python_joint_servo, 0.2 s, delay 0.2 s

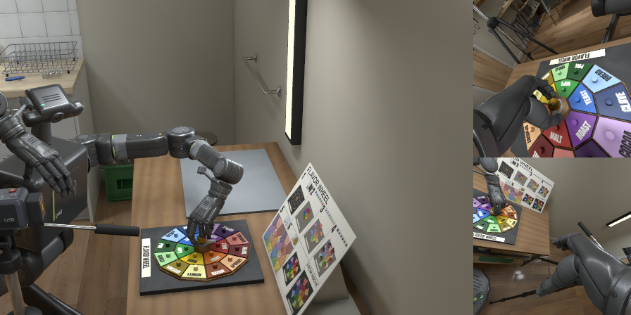R joints 165 64 -81 115 119 -115 58, 267 -274 393, -1 1 -100, 100 0 -1, 96, tips 15 -12 123, 21 106 124, 4 106 125, -13 107 122, -28 104 102. L joints 102 25 -89 70 127 -83 -74, 526 65 70, -1 2 -100, 47 88 1, 40, tips 15 -19 124, 23 -74 126, 6 -75 126, -10 -40 66, -21 -39 59. Torso joints 186. Base. Camera 1021 -1233 997, -25 87 -43, 96 28 -1
right.servo_j([2.883, 1.118, -1.420, 2.001, 2.073, -2.007, 1.019])
right.gripper.move(0.096)
right.move_thumb(0.015, -0.012, 0.123)
right.move_index(0.021, 0.106, 0.124)
right.move_middle(0.004, 0.106, 0.125)
right.move_ring(-0.013, 0.107, 0.122)
right.move_little(-0.028, 0.104, 0.102)
left.servo_j([1.778, 0.444, -1.557, 1.225, 2.210, -1.449, -1.298])
left.gripper.move(0.040)
left.move_thumb(0.015, -0.019, 0.124)
left.move_index(0.023, -0.074, 0.126)
left.move_middle(0.006, -0.075, 0.126)
left.move_ring(-0.010, -0.040, 0.066)
left.move_little(-0.021, -0.039, 0.059)
torso.move(0.186)
base.move(0.000, 0.000, 0.000)

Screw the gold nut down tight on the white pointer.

right.servo_j([2.881, 1.121, -1.421, 2.003, 2.071, -2.006, 1.017])
left.servo_j([1.941, 0.655, -1.774, 1.666, 1.921, -0.870, -0.323])
left.move_index(0.024, -0.074, 0.125)
left.move_ring(-0.010, -0.041, 0.065)
